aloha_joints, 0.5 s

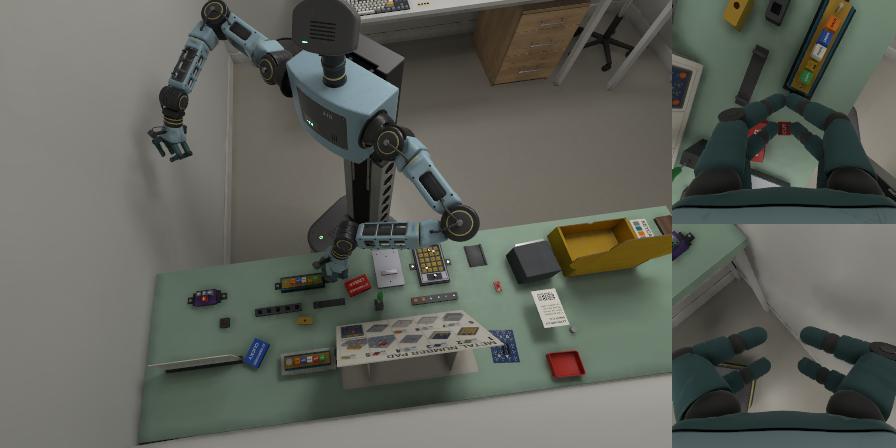R joints 26 102 -40 117 84 -39 106, 483 -420 1041, 57 9 -82, 16 -99 1, 28, tips 19 -22 109, 19 22 109, -19 22 109, -19 -22 109. L joints 46 80 -76 132 -129 60 -45, 387 256 914, 31 -9 -95, -27 -96 0, 0, tips 19 8 130, 19 -5 130, -19 -13 131, -19 14 131. Torso joints 775. Base. Camera 617 592 2055, -29 -35 -89, -68 73 -6
[0.811, 1.388, -1.319, 2.312, -2.257, 1.053, -0.783, 0.00, 0.019, 0.008, 0.130, 0.019, -0.005, 0.130, -0.019, -0.013, 0.131, -0.019, 0.014, 0.131, 0.450, 1.788, -0.699, 2.037, 1.473, -0.675, 1.841, 0.25, 0.019, -0.022, 0.109, 0.019, 0.022, 0.109, -0.019, 0.022, 0.109, -0.019, -0.022, 0.109, 0.775, 0.000, 0.000, 0.000]

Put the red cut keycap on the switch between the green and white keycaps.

[0.781, 1.252, -1.388, 2.111, -2.370, 0.599, -1.131, 0.00, 0.019, 0.006, 0.130, 0.019, -0.002, 0.129, -0.019, -0.008, 0.130, -0.019, 0.009, 0.129, 0.449, 1.788, -0.701, 2.037, 1.472, -0.673, 1.842, 0.25, 0.019, -0.022, 0.109, 0.019, 0.023, 0.109, -0.019, 0.022, 0.109, -0.019, -0.022, 0.109, 0.776, 0.000, 0.000, 0.000]
